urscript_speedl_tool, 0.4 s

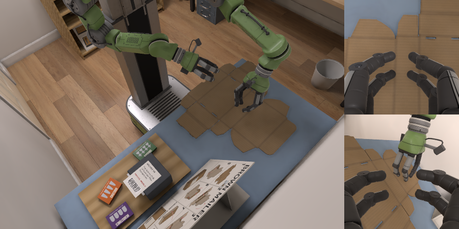R 106 774 648, 87 38 -33, -3 -61 -79, 44, tips 18 -30 130, 18 30 131, -18 30 131, -18 -29 131. L 211 868 557, -37 86 -34, -68 1 74, 20, tips 18 18 147, 18 -18 146, -18 -18 146, -18 18 146. Base. Camera 939, -8 85 52, 100 9 0

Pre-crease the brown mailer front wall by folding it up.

speedl(in_tool([-0.192, -0.204, -0.082, 0.61, -0.72, -0.63]), a=5) # right
rq_move(166) # right
set_thumb([0.000, 0.000, 0.000]) # right
set_index([0.000, 0.000, 0.000]) # right
set_middle([0.000, 0.000, 0.000]) # right
set_ring([0.000, 0.000, 0.000]) # right
speedl(in_tool([-0.001, 0.002, 0.000, -0.01, 0.00, -0.02]), a=5) # left
rq_move(215) # left
set_thumb([0.000, 0.000, 0.000]) # left
set_index([0.000, 0.000, 0.000]) # left
set_middle([0.000, 0.000, 0.000]) # left
set_ring([0.000, 0.000, 0.000]) # left
set_base([0.000, 0.000, 0.000])
